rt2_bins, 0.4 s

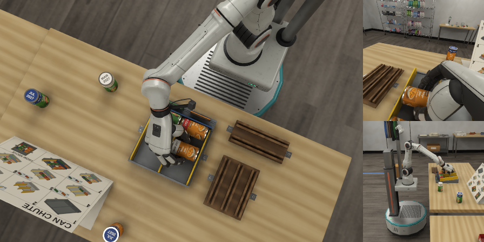R 590 -59 72, 0 51 -86, 100 -1 0, 47, tips 20 30 176, 34 97 179, 9 98 178, -14 61 79, -31 60 72. Base. Camera 669 -35 1220, -15 -6 -99, -40 92 1

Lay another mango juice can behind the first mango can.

0 128 128 131 128 128 128 159 126 111 131 129 139 130 128 136 130 128 128 128 128 128 128 128 128 128
